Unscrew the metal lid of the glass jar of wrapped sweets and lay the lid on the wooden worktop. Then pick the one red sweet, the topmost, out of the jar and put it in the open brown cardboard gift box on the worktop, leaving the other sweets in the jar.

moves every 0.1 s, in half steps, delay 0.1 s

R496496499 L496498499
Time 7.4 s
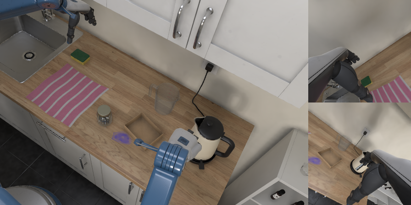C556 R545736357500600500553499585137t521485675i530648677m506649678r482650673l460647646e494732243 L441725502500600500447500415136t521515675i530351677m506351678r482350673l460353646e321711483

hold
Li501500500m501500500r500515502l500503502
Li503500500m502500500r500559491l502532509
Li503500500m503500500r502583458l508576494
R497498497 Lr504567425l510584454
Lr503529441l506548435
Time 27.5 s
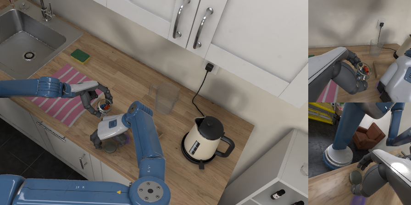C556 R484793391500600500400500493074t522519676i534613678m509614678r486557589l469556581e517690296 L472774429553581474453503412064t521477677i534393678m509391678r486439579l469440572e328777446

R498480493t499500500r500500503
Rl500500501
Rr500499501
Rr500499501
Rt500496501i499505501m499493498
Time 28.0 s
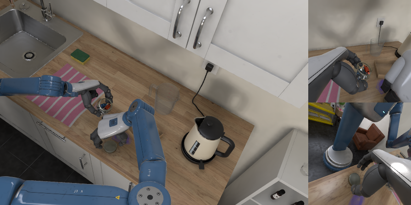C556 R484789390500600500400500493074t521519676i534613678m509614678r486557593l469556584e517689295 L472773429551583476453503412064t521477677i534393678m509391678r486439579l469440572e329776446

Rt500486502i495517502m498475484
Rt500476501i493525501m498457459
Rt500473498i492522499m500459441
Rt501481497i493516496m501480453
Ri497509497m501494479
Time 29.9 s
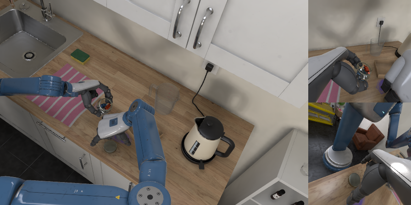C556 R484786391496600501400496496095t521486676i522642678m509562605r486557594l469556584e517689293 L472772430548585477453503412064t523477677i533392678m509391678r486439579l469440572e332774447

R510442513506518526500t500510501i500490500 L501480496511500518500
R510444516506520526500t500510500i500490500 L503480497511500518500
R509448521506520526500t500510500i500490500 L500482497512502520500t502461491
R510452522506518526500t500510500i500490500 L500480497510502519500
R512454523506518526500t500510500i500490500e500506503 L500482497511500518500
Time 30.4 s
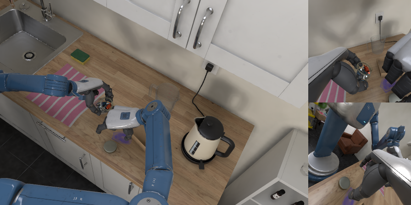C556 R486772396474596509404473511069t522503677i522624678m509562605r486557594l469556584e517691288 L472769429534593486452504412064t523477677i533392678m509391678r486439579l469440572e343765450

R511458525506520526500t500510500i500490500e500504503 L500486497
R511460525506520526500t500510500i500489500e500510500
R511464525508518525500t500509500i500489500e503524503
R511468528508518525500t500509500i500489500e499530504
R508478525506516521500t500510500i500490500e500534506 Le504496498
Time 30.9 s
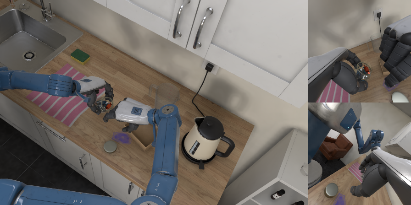C556 R489762403455587520416451523045t522518677i522606678m509562605r486557594l469556584e516694287 L472768429528595490452505412064t523477677i533392678m509391678r486439579l469440572e346762450

R506484521504514520500t500510500i500495500e499540502
R503486518504512517500t500510500i500496500e499546504
R503488518505512515500t500505500i500499500e497556503
R501490517505510515500t500508498i500489498m500500499r500500499l501500499e494562500 Lt501461490
R500492516504512514500t500501500i499498500m500501500r499500500l501500500e493562496
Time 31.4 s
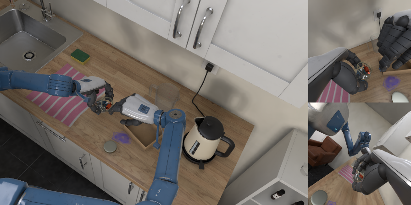C556 R491758409445578529428438530028t522531677i522599678m509561605r486557594l469556584e516706285 L472768429528595490452505412064t523477677i533392678m509391678r486439579l469440572e346762450

R500494516504512514500t500503500e491562498
R497494516505512515500t500508499i500494499m500500499r500500499l500500499e490560499
R496496515506512518500t500502500i500501500m500500501r500500501l500500501e489562501
R494498513506512518500r500500501l500500501e487564502
R493502515507508519500r500500501e484576510
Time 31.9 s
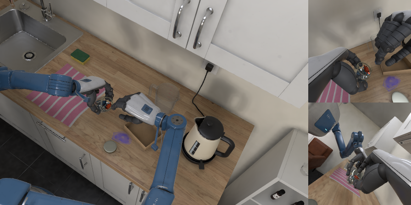C556 R491756414438569537440428535019t522538676i522594678m509562605r486557594l470555585e513720283 L472768429528595490452505412064t521477676i533393678m509391678r486439579l469440572e346762450

R490506518512504520500e479586522
R486512520513500522500e474596530
R482516519515500523500e467604535
R477520517515500526500e460606534
R477520515513500522500e462592533
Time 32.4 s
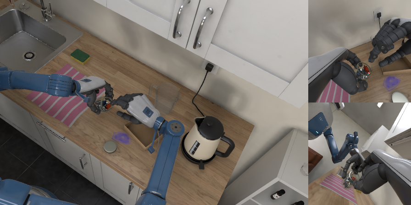C556 R488758419428553545455415528023t521536677i522597678m509562606r486557594l469556585e506743287 L472768429528595490452505412064t521477676i533393678m509391678r486439579l469440572e346762450

R481518510510500516500e470570529 L496496499
R488508505505500510500
hold
hold
hold
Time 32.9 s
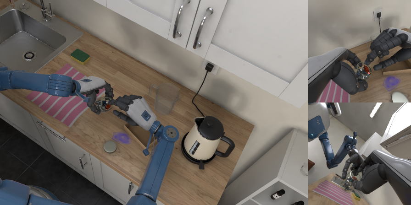C556 R486760421423542548464409523023t521536677i522597678m509562606r486557594l469556585e502751289 L472768429528595490452505412064t521477676i533393678m509391678r486439579l469440572e346762450

R486510504e489522517
R475522508e478540520
R471528509e471552522
R475524511e472548524
R481518510e478540523
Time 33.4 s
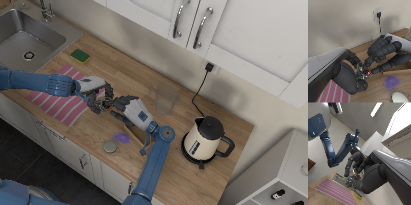C556 R481766423423542548464409523023t521536677i522597678m509562606r486557594l469556585e497760292 L472768429528595490452505412064t521477676i533393678m509391678r486439579l469440572e346762450

R484514507e482530521
R488510505e484524518
R490506502e486520517
R494506500e486520517
R500504497e487518515
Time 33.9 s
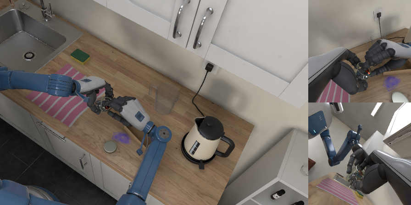C556 R479769424423542548464409523023t521536677i522597678m509562606r486557594l469556585e493766294 L472768429528595490452505412064t521477676i533393678m509391678r486439579l469440572e346762450

R503504497e489518517
R501502496e490518515
R501498496e490516515
R502492494e490512515
R502490494i500497499e490512515
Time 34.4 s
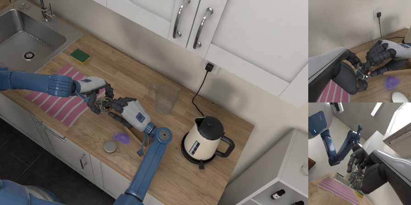C556 R481770423423542548464409523024t521536677i521600679m509562606r486557594l469556585e490769295 L472768429528595490452505412064t521477676i533393678m509391678r486439579l469440572e346762450

R504488495i500496499e493510515
R505488494498500496500i500495499e497506513 L494496500500500500500
R508486494496500492500e502500510
R508488491495500490500i500494499e506496508
R509488492492500488500e509490508
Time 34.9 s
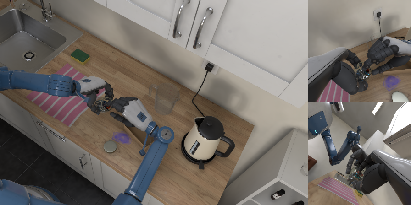C556 R483767422425547547461411525024t521535677i521599678m509562606r486557594l469556585e489770295 L472768429528595490452505412064t521477676i533393678m509391678r486439579l469440572e346762450

R505482494490500484500i500494499
R500478497488500480500
R497474497487500476500
R497476497485500474500
R498482499490500481500i500499500
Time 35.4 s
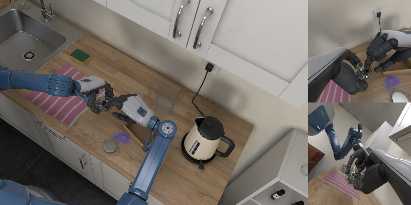C556 R484764421435564540446423534021t521535677i522594677m509562606r486557594l469556585e495762293 L472768429528595490452505412064t521477676i533393678m509391678r486439579l469440572e346762450

R497490500i500502500
Ri500503501
L498496499
Rt500502500i499500500
R493494499498500496500t500505500i500495500
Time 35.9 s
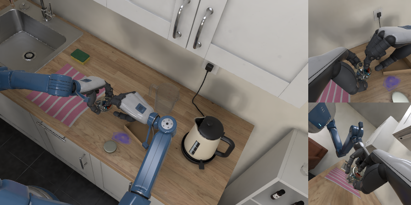C556 R485763421437567539443426535022t521536677i522596678m509562606r486557594l469556585e496761293 L472768429528595490452505412064t521477676i533393678m509391678r486439579l469440572e346762450

R490492502495500490500t500505500i500494500
R489492504493500489500t500505500i500495500
R488498505493500489500i500497499m500500499r500500499l501500499
R486502504495500490500t500505499i500495499m500500496r500500496l501500496
R486504504496500492500m500499495r500500496
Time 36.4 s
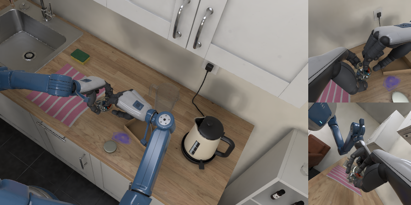C556 R483763422443574535437433539012t522543676i522590678m509562604r486557592l470556583e498758293 L472768429528595490452505412064t521477676i533393678m509391678r486439579l469440572e346762450

R489504504497500495500t500503499i500496499m500500495r500500496l501501496
R492504504t500498501i500503501m500500503r500500503l500500503
R493502502i499504501m500500503r500500503l500500503
Ri499504501m500500503r500500503
Ri500501500m499500502r500500501l500500501
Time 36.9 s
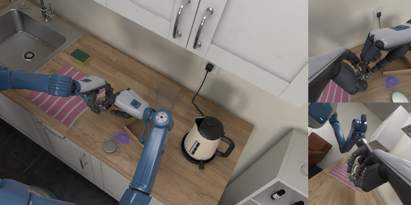C556 R481765423444576534436435540013t522543677i522591678m509562604r486557593l470556584e499758294 L472768429528595490452505412064t521477676i533393678m509391678r486439579l469440572e346762450

Ri500499500
Rt500503500i500497500
R496496499498500496500t500506500i501494500l501500500
R497494497497500495500i501493500
R498492499495500493500t500505500i501493500e512484505
R498494499495500493500t500505500i500499500
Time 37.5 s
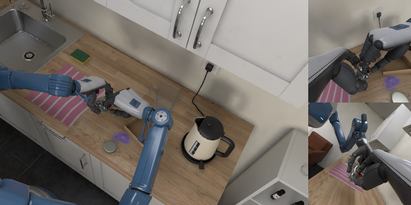C556 R481765423447578533434437541004t522549677i523586679m508562605r486557593l470556584e500756294 L472768429528595490452505412064t521477676i533393678m509391678r486439579l469440572e346762450

R498492499496500492500t500501500i500496499
R497492497498500493500t500504498i501492497m500500498r500501499l500500499
R497492497497500495500t500504498i501490497m501499495r500500496l500500496
R497492497497500495500r500500496
R498490499497500495500i501493498m500500495r500500496l501501496
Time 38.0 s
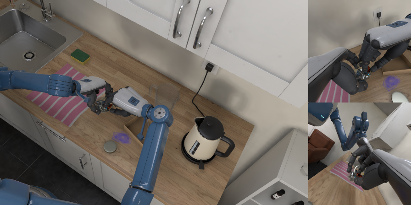C556 R482764423451582530430442543002t522550676i522584679m509561602r486557590l470556581e502753294 L472768429528595490452505413064t521477676i533393678m509391678r486439579l469440572e347762450

R500490497497500495500i501493498m500500495r500500496l501501497
R503490497498500496500m500500496r500501496l501501497
R504490495m500501496l500501497 Lt501461491i499520496m500520494
R505490494500500497500r499502498
R505488494498502496500m500501498r499502498
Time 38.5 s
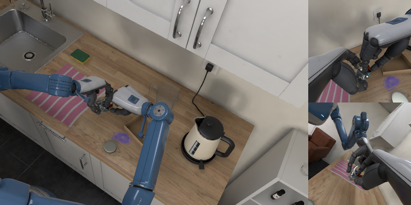C556 R482763422453584529429445544002t522550676i522584679m509563595r486558585l470558576e503751294 L472768429528595490452505412064t522477676i534393678m509391678r486439579l469440572e347762450

R505488494t499504499
R505488494500500497500
R505488494
R507488495
R505488497
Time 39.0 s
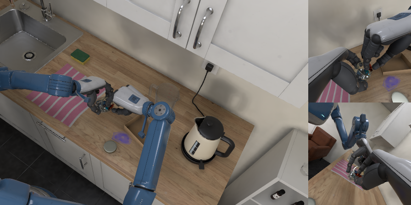C556 R484761421455585528428447544002t522551676i522584679m509563595r486559584l469558576e503750293 L472768429528595490452505412064t522477676i534393678m509391678r486439579l469440572e347762450

R504488495
R504488495
R504486495
R505484494498500499500
R506480492495500496500t501502499
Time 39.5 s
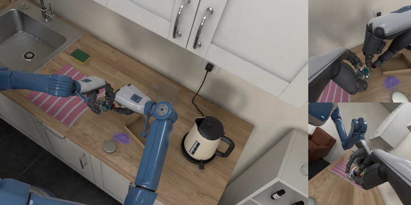C556 R486758420455585528428447545000t521552676i523581678m509563594r486559584l469558576e504748293 L472768429528595490452505412064t521477676i534393678m509391678r486439579l469440572e347762450

R508478491495500493500t501503499
R508476491496500492500
R505482494
hold
hold
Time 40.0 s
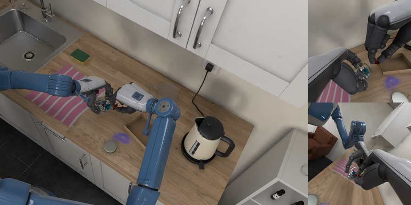C556 R488754418459587526426451546000t521552676i523581678m509563594r486559584l469558576e506745293 L472768429528595490452505412064t520477676i534393678m509391678r486439579l469440572e347762450

hold
R510500498494514498500 L494506500495500493500
R524502494487526494500 L493518502490500484500t503461491
R529502491485534493500 L490526502487500478500
R529502491487536491500e508464454 L490522502488500477500
R529504491487536491500e506464453 L490522502488500477500
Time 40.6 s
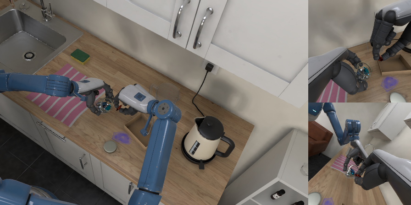C556 R494756418466591525434458562000t521552676i523581678m509563594r486559584l469558576e507739285 L472772429538591483452504412064t521477676i534393678m509391678r486439579l469440572e337770448

R528506492487536491500e505466460 L493524502485500477500
R526510494487534491500e504470464 L493528502485500477500
R526510494488534492500 L493526502485498477500t504461491i497520496
R525508495488536492500 L490526502485498477500
R524510494487536491500 L492526501487500476500e446536480
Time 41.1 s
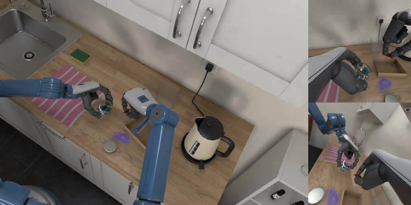C556 R502758416479596521454472584000t521552676i523581678m509563594r486559584l469558576e508730275 L472778429554580473453502412064t521477676i533393678m509391678r486439579l469440572e323781443

R521510494487534491500 L492526504488500477500
R520512496487534491500 L493526502488498477500
R522516495487534491500 L493526502485498477500
R525522495485536490500 L493528499485500477500
R535538493485536490500 L493530502488500480500
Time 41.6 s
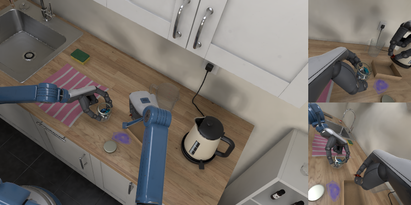C556 R509763415490599512481486597000t521552676i523581678m509563594r486559584l469558576e509724272 L472785429568564464453501412064t521477676i533393678m509391678r486439579l469440572e310790437

R543556492487534491500 L493532502490498484500
R541566492488530492500 L494528500492498485500
R531564495489526491500 L498522499492498488500
R520556496491522492500 L497518500495498490500e489508488
R513544498492518494500 L494512500497500495500e492504494
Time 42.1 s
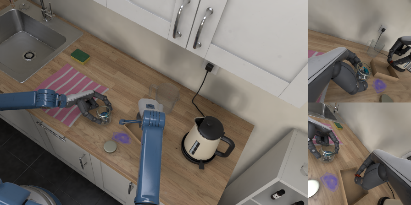C556 R520778413497600502507498600000t521552676i523581678m509563594r486559584l469558576e509727272 L472792429575552460453500412064t521477676i533393678m509391678r486439579l469440572e303795431

R504524498 Le497502497
Rt502503499i500497499
hold
R496498499500500497500
R497498500
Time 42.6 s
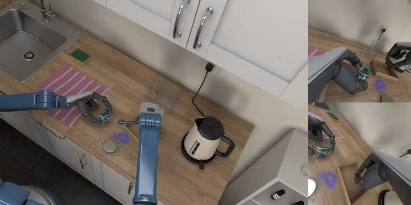C556 R521782412499600500513500599000t523552676i523581678m509563594r486559584l469558576e509728273 L472793429576550459453500412064t522477676i533393678m509391678r486439579l469440572e302795430

hold
R498496499
hold
hold
R497496497
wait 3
R499522502t499503500
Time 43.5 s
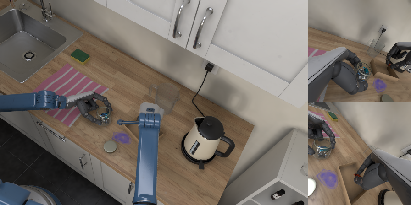C556 R521782412500600500513500599000t523552676i523581678m509563594r486559584l469558576e509728273 L472793430576551459453500412064t522477676i533393678m509391678r486439579l469440572e302795430

R500548503
R499562504
R500552503
R497540503
R497528500
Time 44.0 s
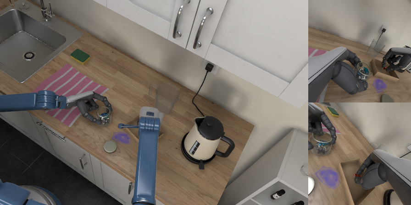C556 R522794413500600500513500599000t522552676i523581678m509563594r486559584l469558576e507733274 L472793430576551459453500412064t522477676i533393678m509391678r486439579l469440572e302795430

R497514500
hold
hold
hold
Rt500502500i500498500 L498498499t501480497i499510499m500510498
R497496500t499500500i500499500 Lt501500500i500501500m500501500
